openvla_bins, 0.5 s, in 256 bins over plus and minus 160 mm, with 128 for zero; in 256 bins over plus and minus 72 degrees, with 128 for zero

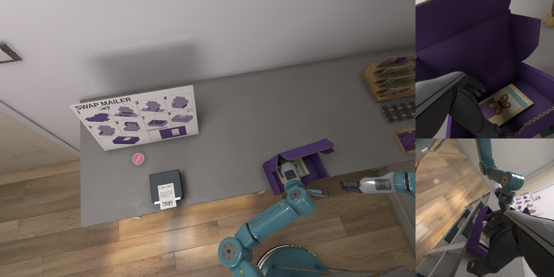R 533 168 871, -2 12 99, -100 6 -3, 66, tips 15 6 124, 21 87 125, 4 87 125. L 335 141 977, 30 20 93, 33 90 -30, 84, tips 15 3 124, 21 -96 125, 4 -96 125. Base. Camera 1812, 0 -36 -93

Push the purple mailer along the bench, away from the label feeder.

128 128 128 128 128 128 176 128 128 128 128 128 128 128 128 128 105 170 63 132 140 133 222 128 128 128 128 128 128 128 128 128 128 128 128
